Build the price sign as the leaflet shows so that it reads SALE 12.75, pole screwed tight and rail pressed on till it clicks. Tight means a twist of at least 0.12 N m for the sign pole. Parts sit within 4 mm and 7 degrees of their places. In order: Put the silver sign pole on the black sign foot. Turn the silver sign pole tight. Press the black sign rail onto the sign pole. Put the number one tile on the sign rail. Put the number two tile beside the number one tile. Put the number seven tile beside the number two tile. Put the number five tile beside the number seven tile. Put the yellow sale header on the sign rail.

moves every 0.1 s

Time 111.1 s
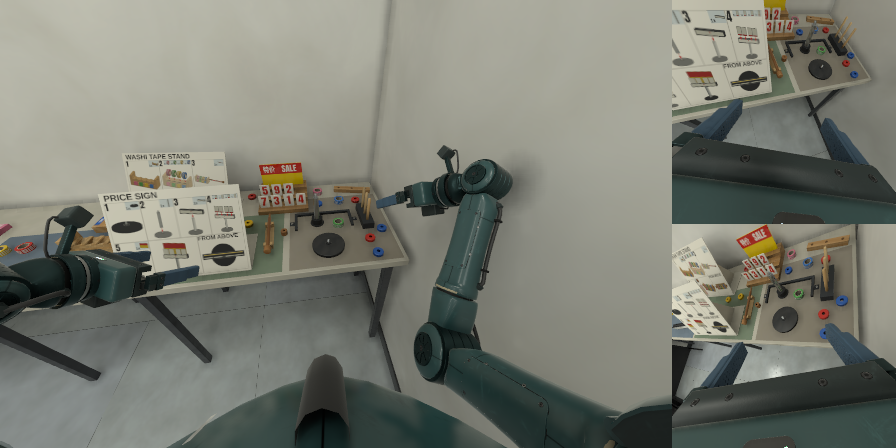C540 R538579370451564560586526543110e544594286 L419581322522565573595502469110e379579221

hold
L502492504501502499500
L505480510503505498500
L509472515505508497500
L512470518506511496500
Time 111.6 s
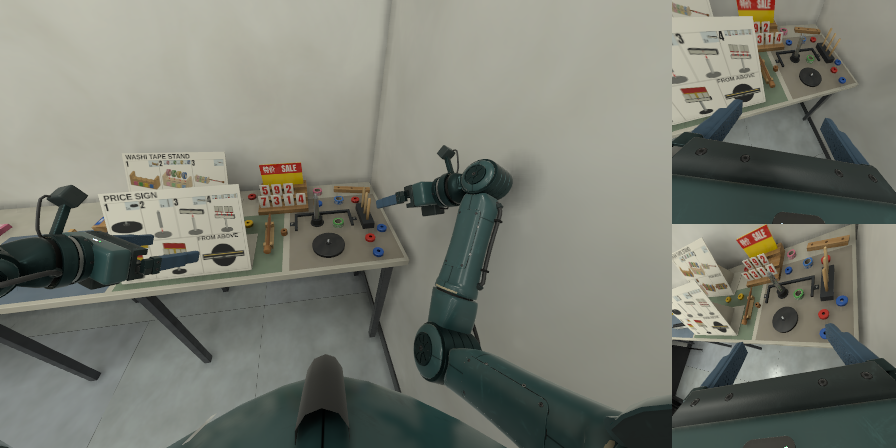C540 R538579370451564560586526543110e544594286 L422573327531560574592501461110e376576226

L514472518507512496500
L515476517508513496500
L515483515507512496500
L513488512506510496500
L508493507504507497500
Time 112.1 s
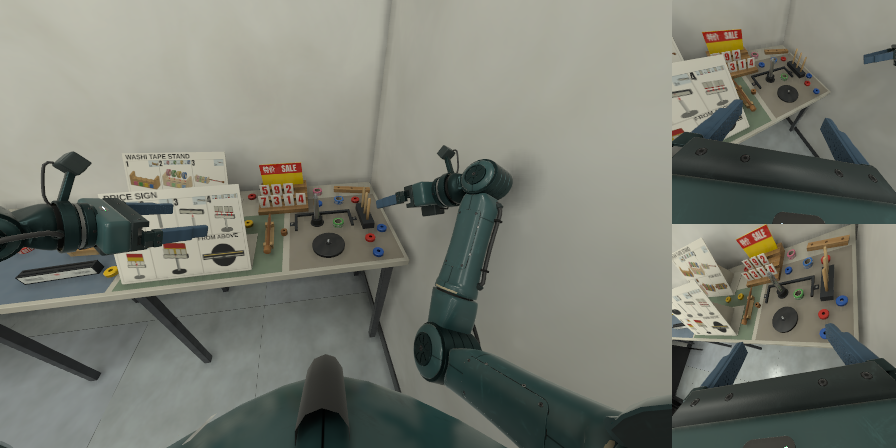C540 R538579370451564560586526543110e544594286 L429563335550549571582500443110e374573236

L503497503
hold
L500500500
hold
B501501500
B503503500
B505507499
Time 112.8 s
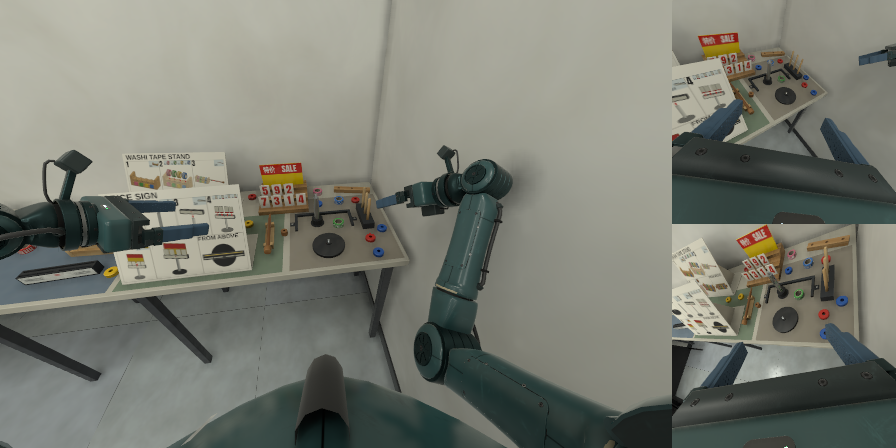C540 R538579370451564560586526543110e544594286 L429562335551548571581500441110e374573237

B508511498
B510514498
B513517498
B515520497
B517523496
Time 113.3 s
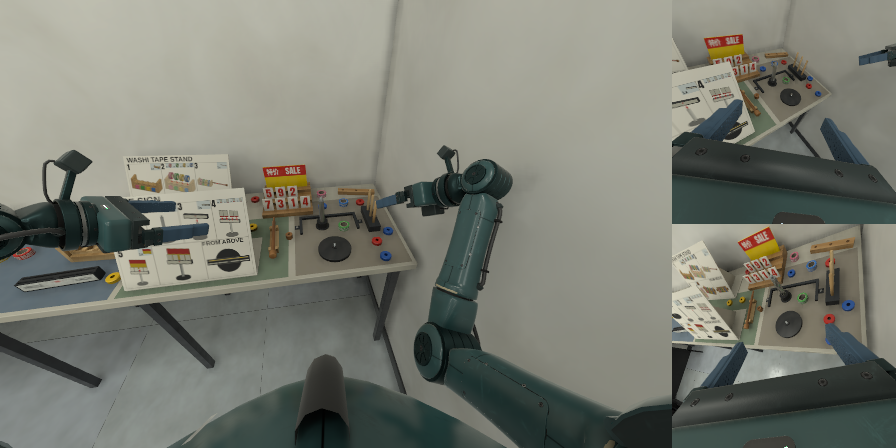C540 R538579370451564560586526543110e544594286 L429562335551548571581500442110e374573237

B519526496
B522528496
B524530496
B525533496
B526535495
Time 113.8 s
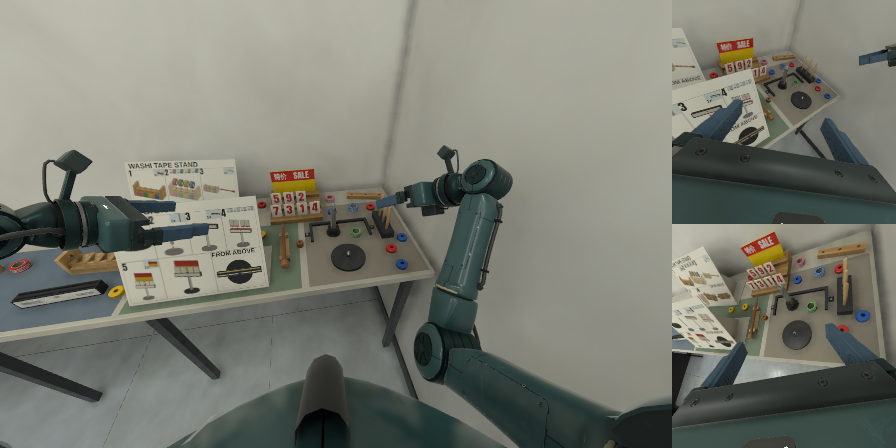C540 R538579370451564560586526543110e544594286 L429562335551548571581500442110e374573237

B527536495
B528537495
B529538495
B530539494
B530539494
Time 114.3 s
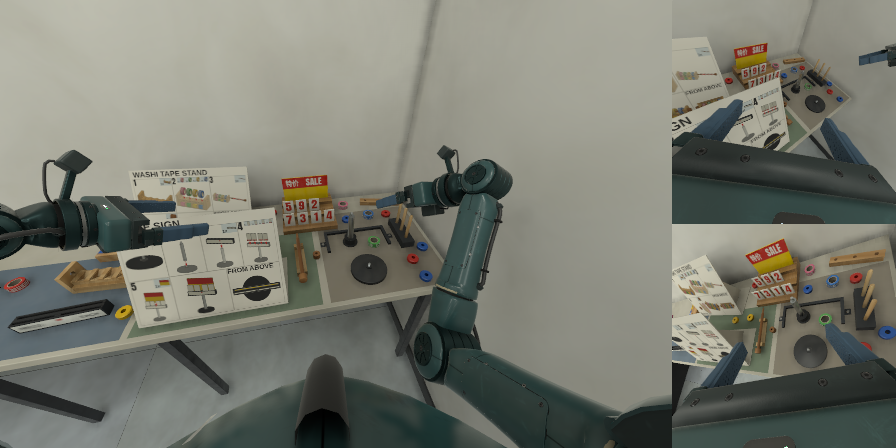C540 R538579370451564560586526543110e544594286 L429562335551548571581500442110e374573237

B530539494
B530539495
B529539495
B528538495
B528537494
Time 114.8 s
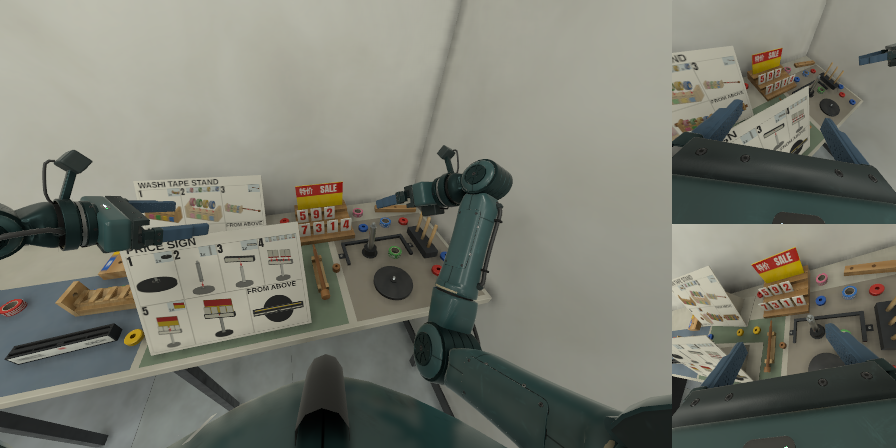C540 R538579370451564560586526543110e545594286 L429563335551548571581500442110e375573237

B527535495
B525533495
B523531496
L501500499501500500500 B522529496
B521527496
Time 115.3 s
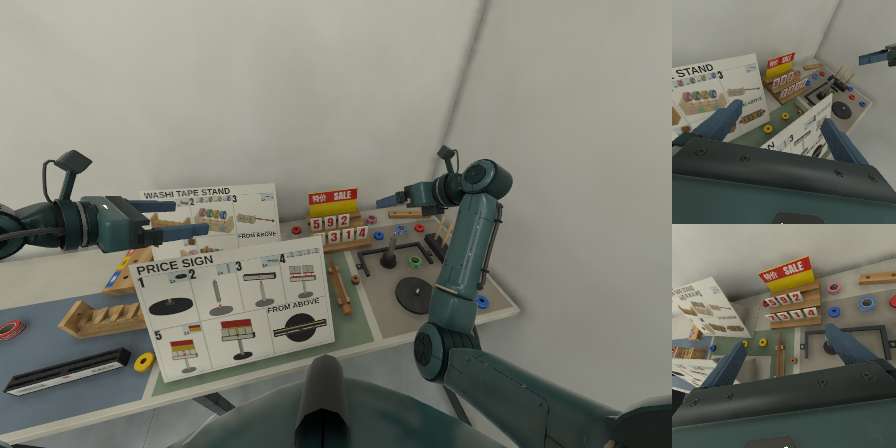C540 R538579370451564560586526543110e544594286 L430562335551548571581500441110e375573237

B518524496
B516521497
B513518498
L500499500 B511514498
B509511498
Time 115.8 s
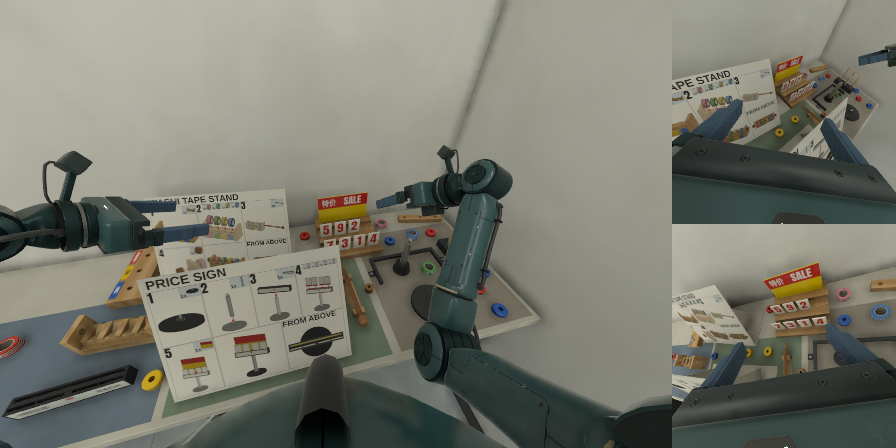C540 R538579370451564560586526543110e545594286 L430563335551548571581500441110e375573236

B506508499
B503505500
hold
hold
hold
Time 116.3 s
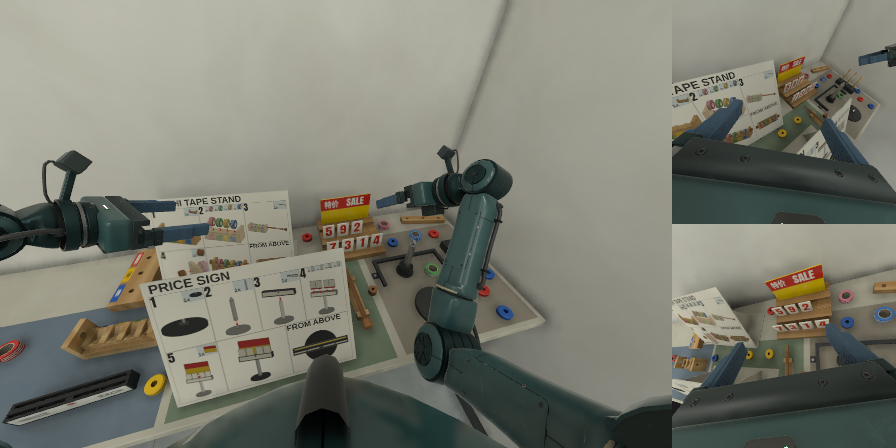C540 R538579370451564560586526543110e544594286 L429562335551548571581500441110e375573237

hold
hold
R502505502501495498460
R504511504501489495460
R506514504502486493460
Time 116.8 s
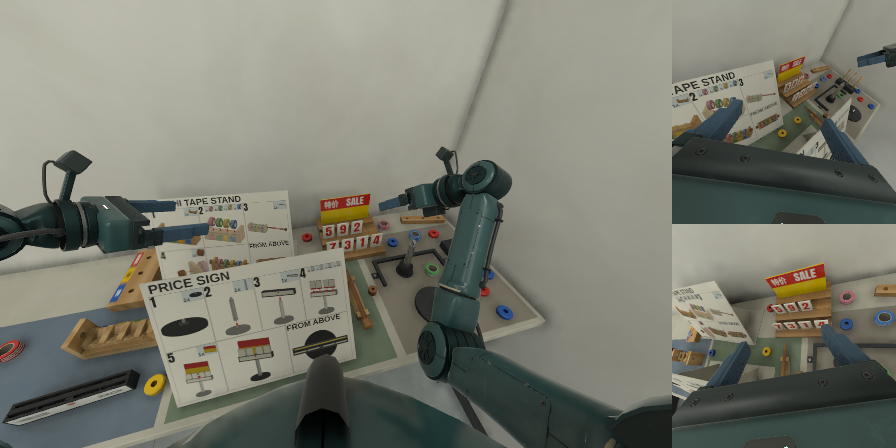C540 R539581371449565556584523550095e547594286 L429562335551548571581500442110e375573237

R506515503502485492460
R505515502502484492464
R505515502502484492500
R505514502503484491500
R505514502503484491500
